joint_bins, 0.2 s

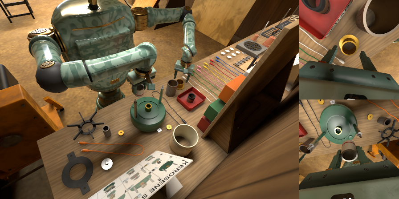R joints 105 11 -89 91 -108 116 43, 396 10 237, -18 0 -98, 0 -100 0, 44. L joints 94 82 -108 123 -126 88 -43, 346 382 67, 1 -1 -100, -86 -51 0, 70. Torso joints 379. Base. Camera 782 -257 746, -47 41 -78, 60 80 6

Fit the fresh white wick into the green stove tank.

118 113 121 107 123 119 124 84 128 128 128 129 127 128 128 163 128 128 128 128
